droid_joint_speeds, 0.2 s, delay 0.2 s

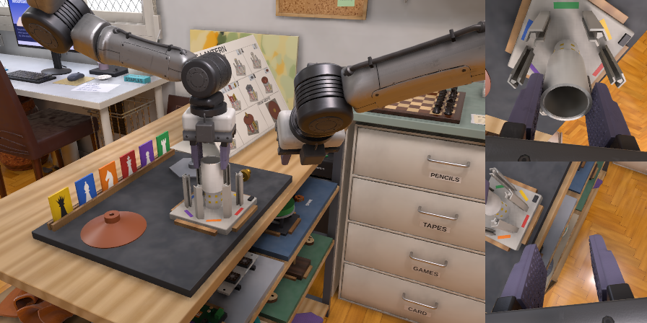R joints 55 36 -124 122 -15 -57 88, 302 -69 208, 50 46 -74, 68 -73 0, 44. L joints 29 36 -82 109 34 -79 -76, 297 131 139, 0 0 -100, 49 -87 0, 43. Torso joints 672. Base. Camera -287 -407 513, 71 56 -43, 61 -79 -2

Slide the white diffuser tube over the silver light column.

[0.00, 0.00, 0.00, 0.00, 0.00, 0.00, 0.00, 0.54, -0.05, -0.07, -0.03, -0.22, -0.05, 0.16, -0.05, 0.59, 0.000, 0.000, 0.000, 0.00]
